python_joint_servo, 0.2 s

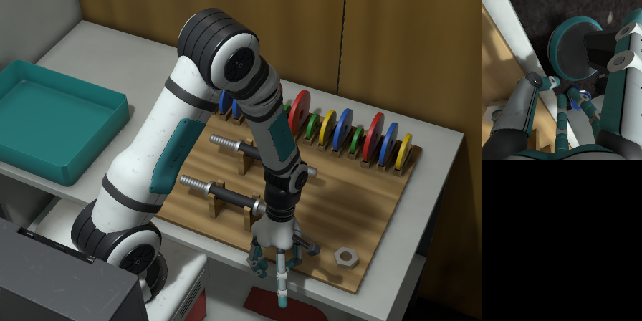R joints 24 35 130 -12 30 -120, 335 -150 50, -28 0 -96, -29 95 9, 23, tips 0 -19 146, 111 -36 131, 12 16 147, -11 16 147, -112 -36 130. Torso joints 737. Base. Camera -482 -537 1354, 60 33 -73, 45 -89 -3
arm.servo_j([0.416, 0.606, 2.272, -0.215, 0.532, -2.092])
arm.gripper.move(0.023)
arm.move_thumb(0.000, -0.019, 0.146)
arm.move_index(0.111, -0.036, 0.131)
arm.move_middle(0.012, 0.016, 0.147)
arm.move_ring(-0.011, 0.016, 0.147)
arm.move_little(-0.112, -0.036, 0.130)
torso.move(0.737)
base.move(0.000, 0.000, 0.000)

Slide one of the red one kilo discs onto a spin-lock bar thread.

arm.servo_j([0.463, 0.623, 2.222, -0.237, 0.581, -2.123])
arm.move_index(0.113, -0.037, 0.129)
arm.move_middle(0.012, 0.016, 0.146)
arm.move_ring(-0.011, 0.016, 0.146)
arm.move_little(-0.111, -0.036, 0.130)
